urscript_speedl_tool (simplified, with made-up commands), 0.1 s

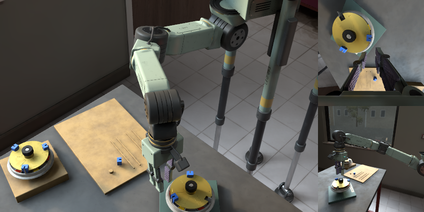R 8 842 635, 1 100 0, -81 0 -58, 23. Base. Camera 1780, 0 68 73, 100 0 0

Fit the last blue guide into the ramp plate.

speedl(in_tool([-0.178, 0.010, 0.039, -0.01, 0.02, -0.69]), a=5)
rq_move(206)
set_base([0.000, 0.000, 0.00])
